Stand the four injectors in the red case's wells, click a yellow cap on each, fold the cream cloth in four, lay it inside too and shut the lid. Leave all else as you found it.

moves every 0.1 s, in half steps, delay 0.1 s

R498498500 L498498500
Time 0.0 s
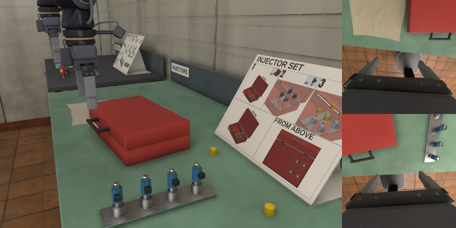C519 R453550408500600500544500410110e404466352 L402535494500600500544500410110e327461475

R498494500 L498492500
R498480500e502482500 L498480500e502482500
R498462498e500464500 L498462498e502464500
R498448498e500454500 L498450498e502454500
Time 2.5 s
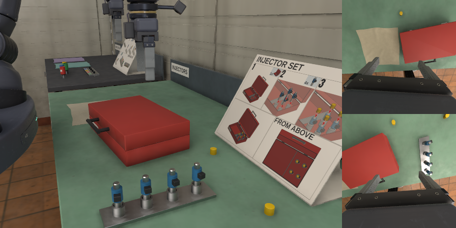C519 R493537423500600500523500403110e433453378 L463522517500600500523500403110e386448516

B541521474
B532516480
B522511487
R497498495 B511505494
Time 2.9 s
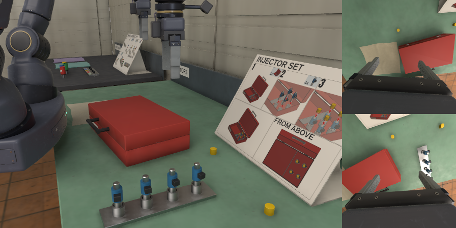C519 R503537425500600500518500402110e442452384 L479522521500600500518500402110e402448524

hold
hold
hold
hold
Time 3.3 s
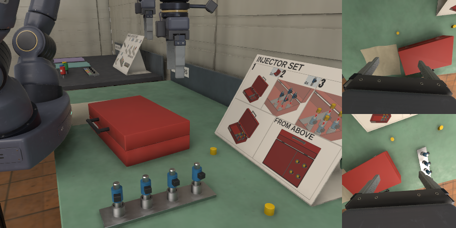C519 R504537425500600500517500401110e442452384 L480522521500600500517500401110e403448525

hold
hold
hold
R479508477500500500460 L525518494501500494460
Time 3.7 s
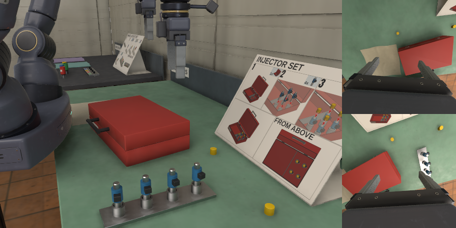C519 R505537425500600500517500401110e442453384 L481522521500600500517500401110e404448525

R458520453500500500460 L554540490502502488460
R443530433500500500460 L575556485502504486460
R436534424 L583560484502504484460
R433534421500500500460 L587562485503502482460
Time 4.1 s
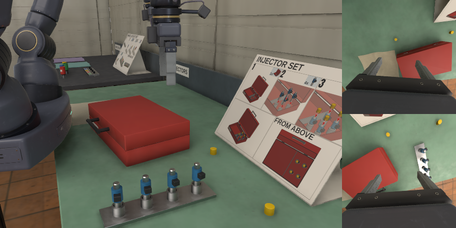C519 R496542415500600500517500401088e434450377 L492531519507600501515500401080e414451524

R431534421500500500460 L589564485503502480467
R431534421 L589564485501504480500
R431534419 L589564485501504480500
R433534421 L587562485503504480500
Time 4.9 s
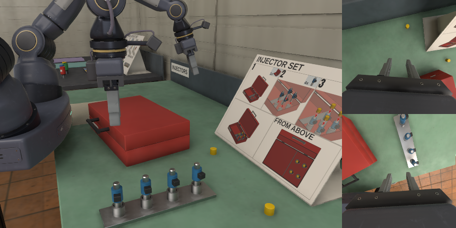C519 R469557383500600500517500401040e411446369 L531559512533594503511500401040e442468519

R488504486 L587560485503504480500
L589562487501504480500
L587564487501502482500
L580572490502502484500
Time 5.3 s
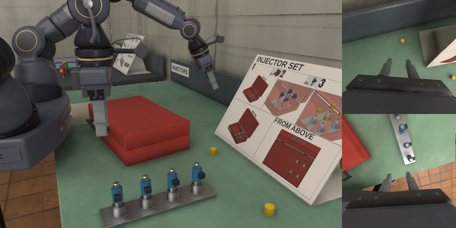C519 R468557381500600500517500401040e410446368 L547570509543590503509500400040e454482515

L572576490502502486500
L553570498501502490500
R498498502 L535560499
L518536503
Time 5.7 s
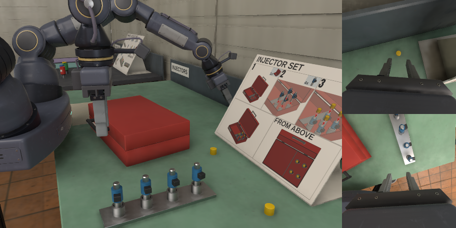C519 R468557381500600500517500401040e410446368 L561587508549587504507500400040e463499512

L506512501
hold
hold
hold
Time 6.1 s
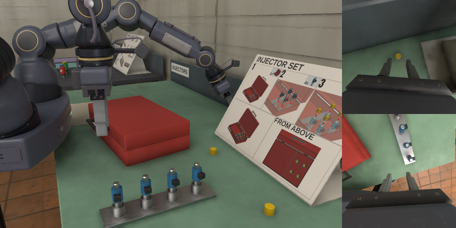C519 R468557381500600500517500401040e410446368 L562589508550587504507500400040e463501511

hold
L496496501
hold
R496498501
hold
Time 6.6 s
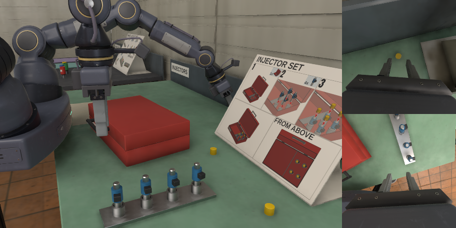C519 R467557381500600500517500401040e410446368 L562588508550587504507500400040e463501512

hold
R498498500
L504508503
L516524504
L525540506
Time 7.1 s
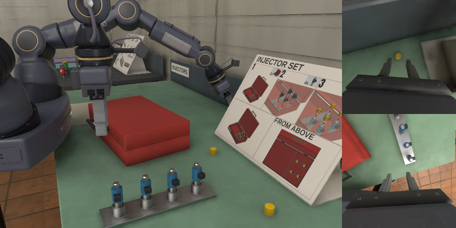C519 R467557381500600500517500401040e410446368 L562589508550587504507500400040e464504511

L528546504
L520534503
L508516501
hold
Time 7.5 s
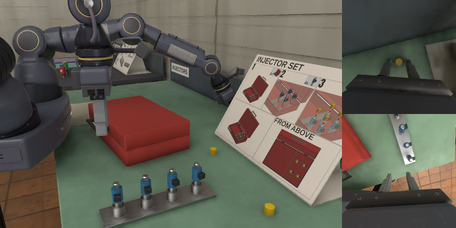C519 R467557381500600500517500401040e410446368 L568598509550587504507500400040e467515510

hold
L498498502500500500470
hold
hold
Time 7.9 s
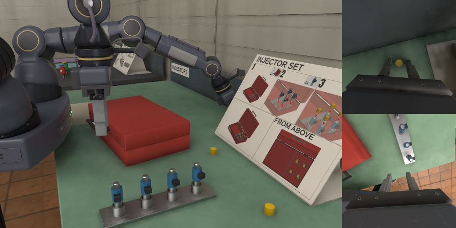C519 R467557381500600500517500401040e410446368 L568598509550587504507500400040e467515510

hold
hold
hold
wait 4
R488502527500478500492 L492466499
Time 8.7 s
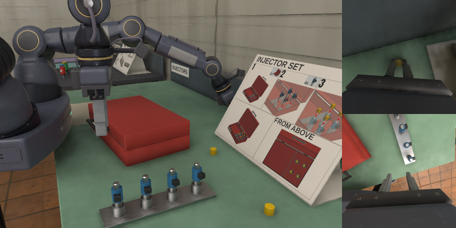C519 R467557381500600500517500401040e410446368 L568598509550587504507500400019e467515510

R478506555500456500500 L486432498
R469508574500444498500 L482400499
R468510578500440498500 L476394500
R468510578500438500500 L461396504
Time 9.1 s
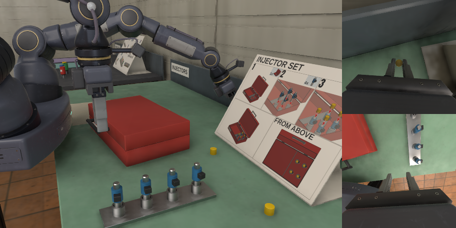C519 R463559392500600500546500411036e411446369 L565583509550586504507500400020e463500511

R468510578502438500500 L440410507
R468510578502438500500 L415438516
R468510576500438500500 L398466521e434408533
R468510578500438500500 L387482524
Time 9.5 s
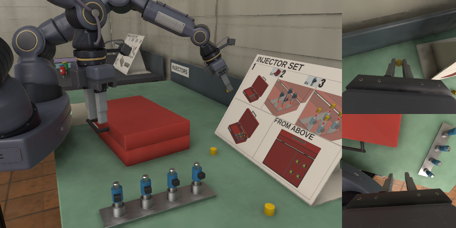C519 R457561408500600500580500439032e417446371 L552568511550586504507500400019e451478516

R468510580502438500500 L385486523
R468510580502436500500 L383486523
R466510578500436500500 L385488523
R468510576500438500500 L385488523
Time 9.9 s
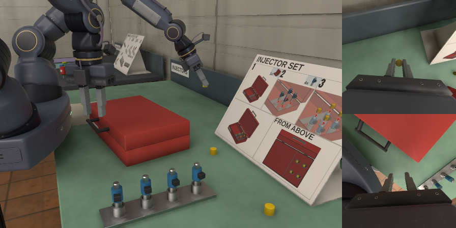C519 R450563426500600500599500485032e427447378 L527564516550586504507500400019e437464520

R468510578502438500500 L383488525
R468510578502438500500 L385488523
R468512576500438500500 L388488522
R472520569500440500500 L387488524
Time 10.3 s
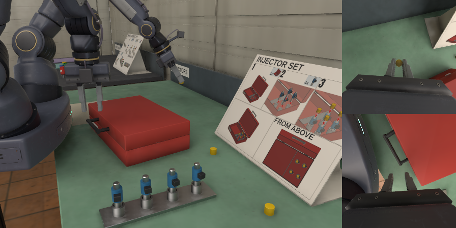C519 R444566442500600500596500529032e438450389 L503562521550586504507500400019e421454522

R475528559502446500500 L383488525
R484542538502468500500 L387488524
R491550521 L386486521
R495538505 L385486523
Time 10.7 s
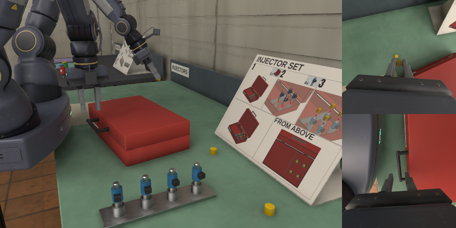C519 R441573450500600500585500553032e447454402 L483560526550586504507500400019e402448525

L385488523
R498500498 L385488523
L386488521
L396488521
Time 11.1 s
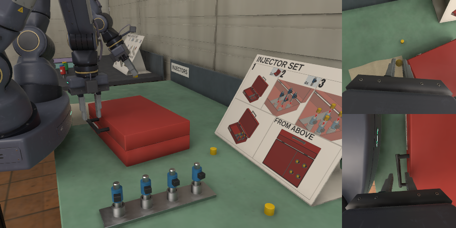C519 R440576451500600500585500552032e448455404 L460558531550586504507500400019e379446525

L408488519
L444492512
hold
L498500500
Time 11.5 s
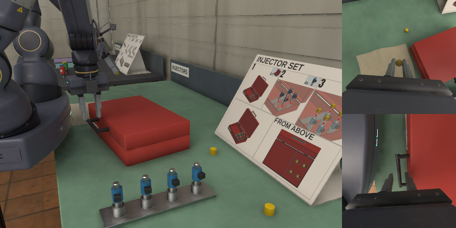C519 R440576451500600500585500552032e448455403 L445556534550586503507500400019e365447521

hold
hold
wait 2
L499500496
hold
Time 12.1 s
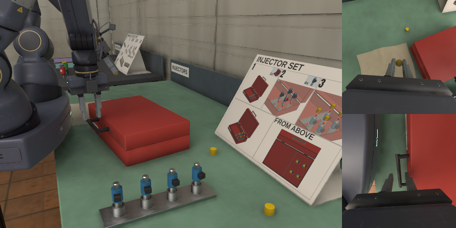C519 R441576451500600500585500552032e448455403 L445556534550587504507500400019e365446521

hold
hold
R500520498
R501540496500500498500
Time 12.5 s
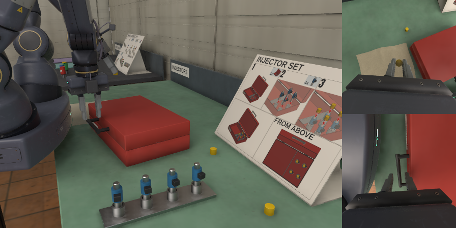C519 R441576451500600500585500552032e448456405 L445556534550587504507500400019e365446521

R498552498
R498546498
R498530498
hold
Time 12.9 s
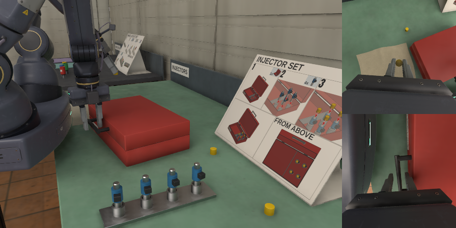C519 R441586451500600500585500552032e451459414 L445556534550587504507500400019e365446521

hold
R498498498500500500477
hold
hold
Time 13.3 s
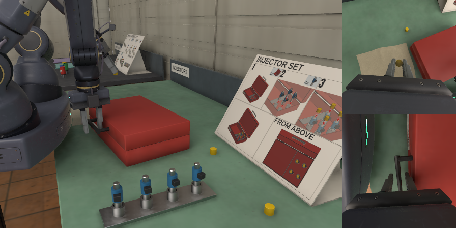C519 R441586451500600500585500552032e451459414 L445556534550587504507500400019e365446521

hold
hold
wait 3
R498490500
R500476502
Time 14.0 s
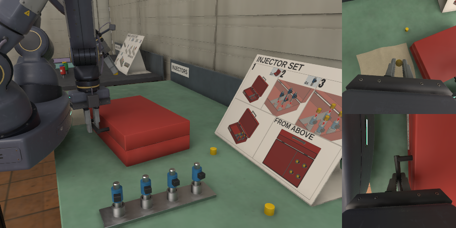C519 R441586451500600500585500552012e451459413 L445556534550587504507500400019e365446521

R503454505502500498500
R507436507503500496500
R516416513503500494500
R526404518503500494500 L498498500
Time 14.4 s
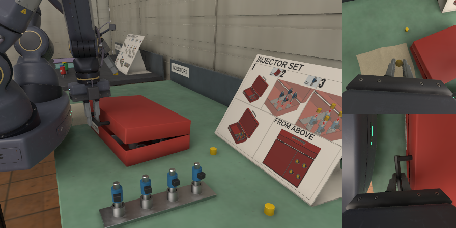C519 R443575452502600501585498552012e447455403 L445556534550587504507500400019e365446521

R537396524505500495500
R546396531505500493500
R557400537505500493500
R565408542505500493500
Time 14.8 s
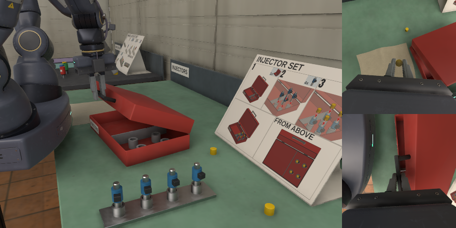C519 R450557456505600502585495552012e440450392 L445556534550587504507500400019e365446521

R576414548505500493500
R581426550505500493500
R587434555505500493500
R592444558505500493500
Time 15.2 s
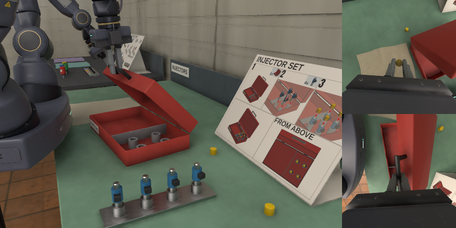C519 R464540465508600505585491552012e442451393 L445556534550587504507500400019e365446521

R596456559505500493500
R598466561505500493500
R594478558505500493500
R592488558505500493500
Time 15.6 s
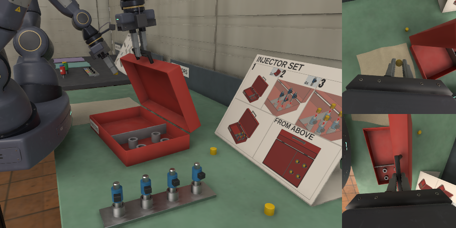C519 R483531477512599507584486552012e450456402 L445556534550587504507500400019e365446521

R585498553505500493500
R576504548505500495500
R563508538503500494500
R550510532503500494500
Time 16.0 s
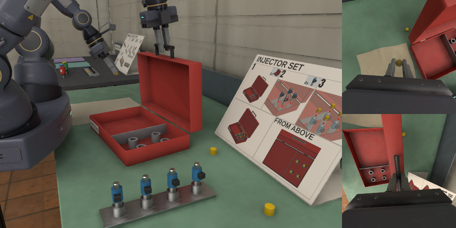C519 R502531488516598510584482551012e457464413 L445556534550587504507500400019e365446521

R533508521
R522506513502500498520
R511502508e511514506
R504500503
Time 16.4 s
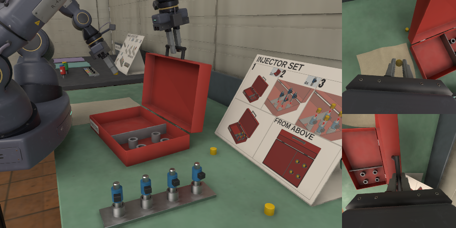C519 R507532491517598510584480551012e460468416 L445556534550587504507500400019e365447521

hold
hold
hold
hold
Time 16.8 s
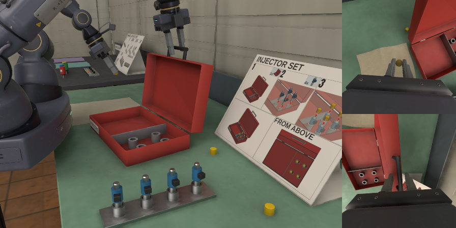C519 R507532491517598511584480551032e460468416 L445556534550587504507500400019e365446521

hold
hold
hold
R499498496
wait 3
R493470493
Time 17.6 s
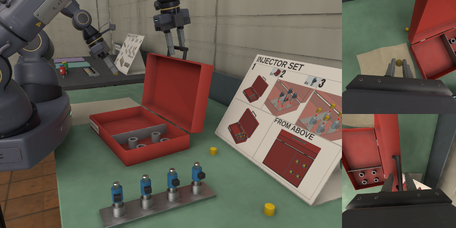C519 R507532491517598511584480551032e460468416 L445556534550587504507500400019e365446521

R488446486500502500510
R481446467502516500500
R478474444504534501500
R479502422504550503500
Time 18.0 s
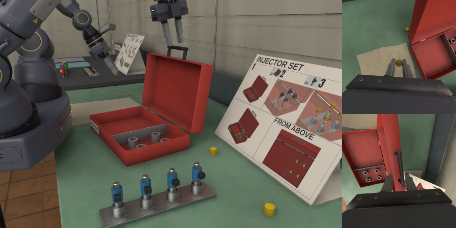C519 R504524483519598509591479537042e456462411 L445556534550587504507500400019e365446521

R477524410505560505500
R478534406505564505500
R476534405505564505500
R476534405505564505500
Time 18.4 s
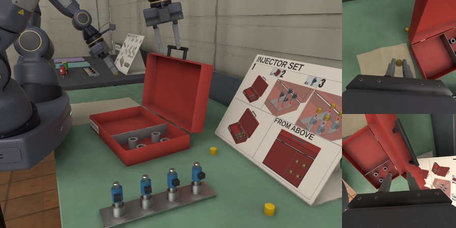C519 R499531465519598505598482494042e449455399 L445556534550587504507500400019e365446521

R476534405505564505500
R476534403503564505500
R474534403503564505500
R475534407506564503500
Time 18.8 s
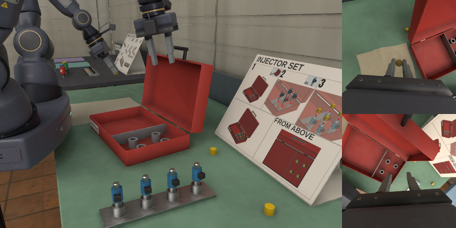C519 R495537448517599500588485455042e441451389 L445556534550587504507500400019e365446521

R475534409506564503500
R476534405505566505500
R475532409505562505500
R475534407505564505500
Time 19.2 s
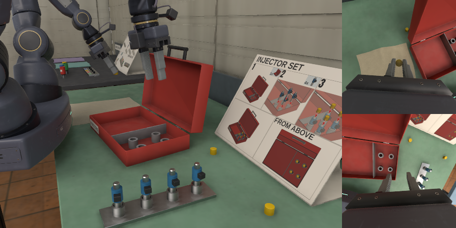C519 R491544429514599497559490420042e433448382 L445556534550587504507500400019e365446521

R473534409503562505500
R473534407503564505500
R475532409506562503500
R475534409506564503500
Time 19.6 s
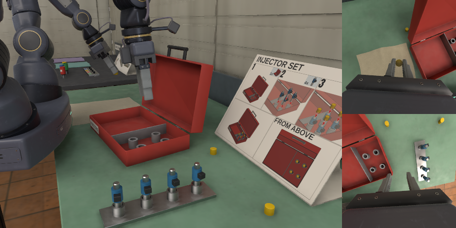C519 R485552408509599496513495401042e427447377 L445556534550587504507500400019e365446521

R475534409505562505500
R473534407503564505500
R475534409503564505500
R475534409506564503500
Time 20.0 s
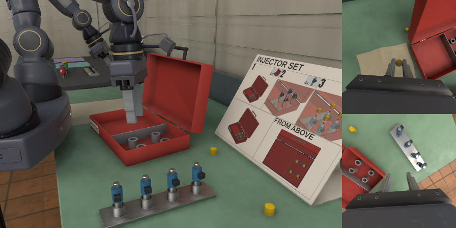C519 R481559392505600496474497403042e424447373 L445556534550587504507500400019e365446521

R475534409506564503500
R475534411503562505500
R476536416503560505500
R482542433504546503500
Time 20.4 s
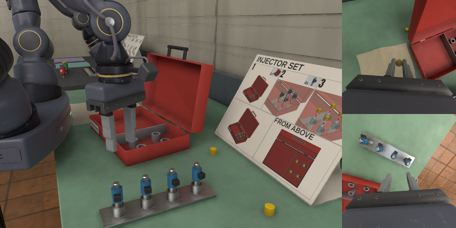C519 R476566374500600499435499424042e425448371 L445556534550587504507500400019e365446521

R486544456502532500500
R493530481500514500500
hold
R498498500500500500500
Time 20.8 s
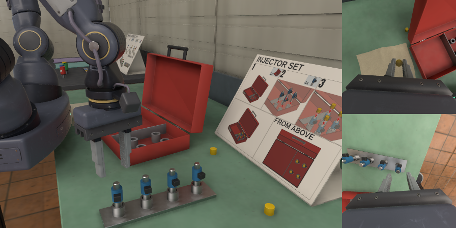C519 R474573368500600500424500434042e429450370 L445556534550587504507500400019e365446521

hold
R500498500
R500502500500502500500
R502518502500514500500
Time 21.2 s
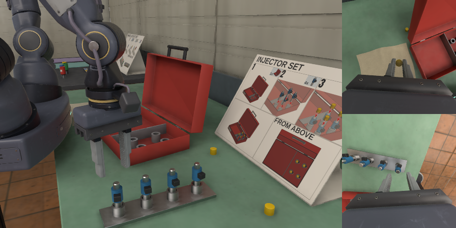C519 R474573368500600500424500435042e429450370 L445556534550587504507500400019e365446521

R501534504500524500500
R501548504500522500500
R500552502500514500500
R500554500
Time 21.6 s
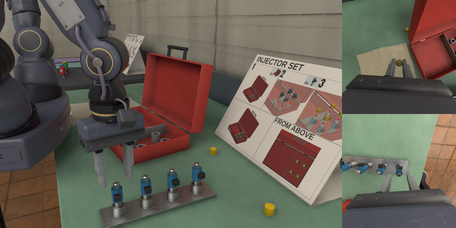C519 R475583369499600500416499446042e438454371 L445556534550587504507500400019e365446521

R498550500
R498530500
R498510502
hold
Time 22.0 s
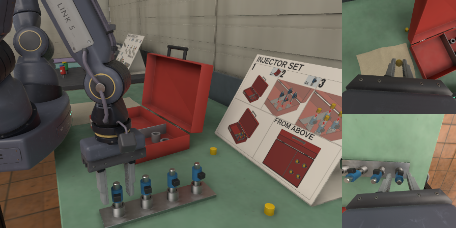C519 R475588369499600500416499446042e444458371 L445556534550587504507500400019e365446521

R498498500500502500471
hold
hold
hold
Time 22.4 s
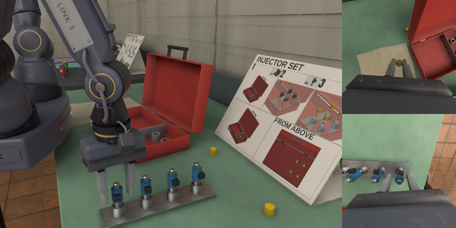C519 R475588369499600500415499447031e444458371 L445556534550587504507500400019e365446521

hold
hold
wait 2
R498500502500500498490
R498496502
